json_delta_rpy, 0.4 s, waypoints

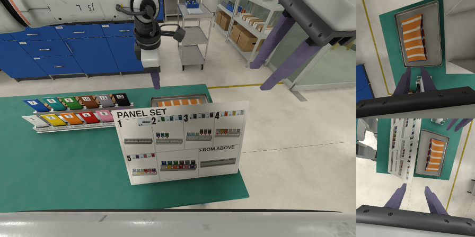R 425 -210 360, 22 3 -98, 97 11 22, 60. L 569 86 232, 25 3 -97, -96 -11 -25, 30. Base. Head 0 52. Camera 145 0 538, 62 0 -79, 0 -100 0

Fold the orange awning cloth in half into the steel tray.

{"right": {"position": {"x": -26.4, "y": -7.9, "z": 1.3}, "rotation": {"roll": -0.5, "pitch": 1.0, "yaw": 0.0}}, "left": {"position": {"x": -0.2, "y": 0.4, "z": -0.5}, "rotation": {"roll": 0.0, "pitch": 0.1, "yaw": 0.0}}, "base": {"forward": 0.1, "left": 0.0, "turn_left": 0.0}}
